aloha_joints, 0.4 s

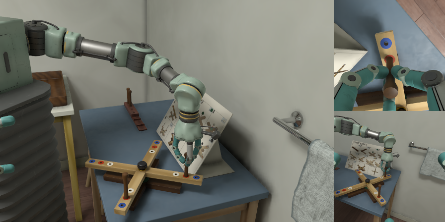R joints 13 29 27 134 -105 95 -119, 389 -199 1169, 43 90 -7, 82 -42 -39, 142, tips 0 -82 147, 71 41 147, -71 41 147. L joints 78 33 -87 66 -128 98 -55, 612 259 904, 2 -1 -100, 51 -86 2, 7, tips 0 11 145, 8 -5 145, -11 -7 145. Torso joints 420. Base. Camera 929 -554 1477, -40 82 -42, 89 45 2
[1.369, 0.570, -1.525, 1.154, -2.227, 1.703, -0.964, 0.05, 0.000, 0.011, 0.145, 0.008, -0.005, 0.145, -0.011, -0.007, 0.145, 0.232, 0.514, 0.474, 2.339, -1.829, 1.661, -2.070, 1.00, 0.000, -0.082, 0.147, 0.071, 0.041, 0.147, -0.071, 0.041, 0.147, 0.420, 0.000, 0.000, 0.000]

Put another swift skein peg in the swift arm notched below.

[1.370, 0.566, -1.527, 1.151, -2.224, 1.704, -0.975, 0.10, 0.000, 0.016, 0.145, 0.012, -0.007, 0.145, -0.015, -0.009, 0.145, 0.231, 0.514, 0.474, 2.339, -1.829, 1.661, -2.071, 1.00, 0.000, -0.082, 0.147, 0.071, 0.041, 0.147, -0.071, 0.041, 0.147, 0.420, 0.000, 0.000, 0.000]
